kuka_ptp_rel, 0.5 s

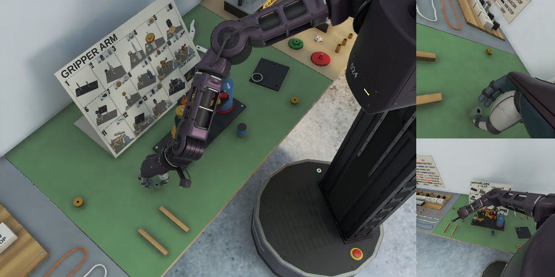R joints 72 9 -114 60 42 -54 96, 606 -28 37, 0 0 -100, 97 -25 0, 20, tips 13 23 104, 20 56 106, 6 56 106, -8 34 55, -18 32 50. Torso joints 710. Base. Camera 581 464 1022, -13 -51 -85, -97 24 0

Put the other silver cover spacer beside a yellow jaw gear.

PTP_REL {A1 -1.70, A2 -0.93, A3 0.05, A4 -2.88, A5 -0.65, A6 1.52, A7 -0.38}
GRIP(18.6)
SET_thumb({thumb_x 0.0, thumb_y 2.1, thumb_z 0.5})
SET_index({index_x 0.0, index_y -3.0, index_z 0.0})
SET_middle({middle_x 0.0, middle_y -3.0, middle_z 0.0})
